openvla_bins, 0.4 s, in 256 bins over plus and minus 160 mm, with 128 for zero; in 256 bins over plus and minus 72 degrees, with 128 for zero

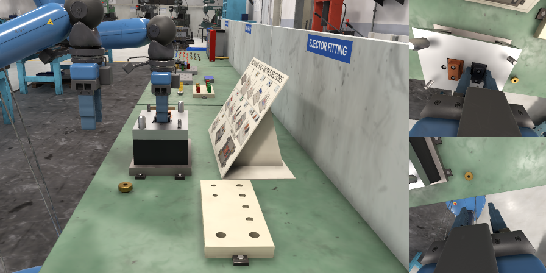R -241 -35 804, -2 95 31, 6 31 -95, 48. L -114 -55 1018, -2 95 31, 4 31 -95, 31. Base. Camera 398, 2 -95 -31

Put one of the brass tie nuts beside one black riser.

148 169 150 129 94 117 132 120 84 135 128 128 128 85 128 128 128
